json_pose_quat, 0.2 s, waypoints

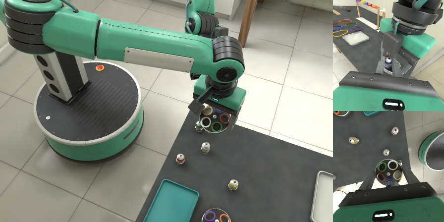R 776 -217 909, 1 4 -100, -100 -3 -1, 80. L 771 -188 943, 63 -66 -40, -72 -69 0, 20. Camera 912 -669 1548, -32 51 -80, 85 52 0
{"right": {"position": [0.776, -0.217, 0.909], "rotation": [0.016, -0.716, 0.697, 0.010], "gripper": 0.080}, "left": {"position": [0.771, -0.188, 0.943], "rotation": [0.215, 0.769, -0.331, 0.504], "gripper": 0.020}}

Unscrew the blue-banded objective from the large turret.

{"right": {"position": [0.774, -0.217, 0.909], "rotation": [0.016, -0.686, 0.727, 0.010], "gripper": 0.070}, "left": {"position": [0.771, -0.188, 0.945], "rotation": [0.213, 0.771, -0.324, 0.506], "gripper": 0.015}}
